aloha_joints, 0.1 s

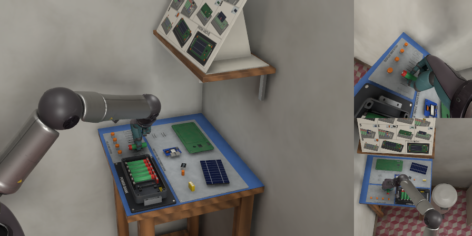R joints 24 43 41 79 12 50 -73, 612 128 24, 1 3 -100, 33 95 3, 5, tips 15 31 124, 16 59 125, 6 44 68, -9 40 60, -21 40 55. Torso joints 485. Base. Camera -9 -928 771, 53 71 -47, 80 -60 0
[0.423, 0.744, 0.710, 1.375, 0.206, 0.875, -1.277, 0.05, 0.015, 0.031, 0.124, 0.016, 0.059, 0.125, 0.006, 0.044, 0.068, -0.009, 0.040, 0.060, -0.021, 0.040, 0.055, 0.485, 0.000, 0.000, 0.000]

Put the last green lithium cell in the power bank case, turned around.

[0.434, 0.617, 0.670, 1.451, 0.239, 0.801, -1.120, 0.00, 0.016, 0.043, 0.121, 0.018, 0.048, 0.122, 0.006, 0.044, 0.065, -0.009, 0.040, 0.057, -0.021, 0.040, 0.054, 0.485, 0.000, 0.000, 0.000]
